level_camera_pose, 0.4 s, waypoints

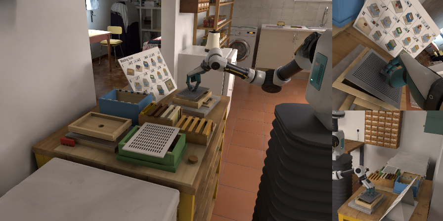R 158 480 1341, 0 100 2, -87 -1 49, 6, tips 16 35 124, 23 57 126, 6 56 125, -10 43 56, -22 41 51. Base. Camera 572, 1 42 91, 100 -1 0
R539620585500600502413499549006t500500500i500500500m500500500r500500500l500500500 B500500500

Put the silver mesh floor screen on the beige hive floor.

R540620585500600502413499549000t502524490i498488495m499488494r501499500
